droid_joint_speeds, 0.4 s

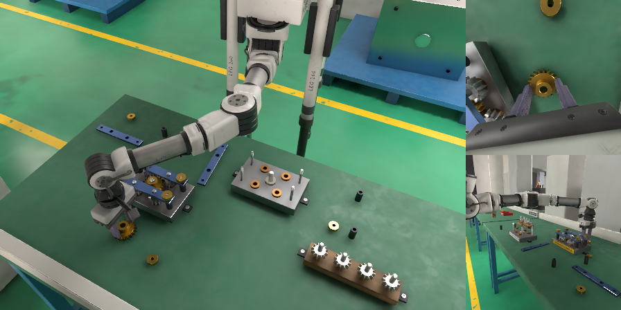R joints -9 94 95 57 84 88 52, 870 -217 29, 0 0 -100, 99 -16 0, 46. Torso joints 622. Base. Camera 1297 241 887, -65 -22 -73, -31 95 -1

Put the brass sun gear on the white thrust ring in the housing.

[-0.01, 0.02, -0.01, 0.01, -0.01, 0.02, 0.00, 0.83, 0.000, 0.000, 0.000, 0.000]
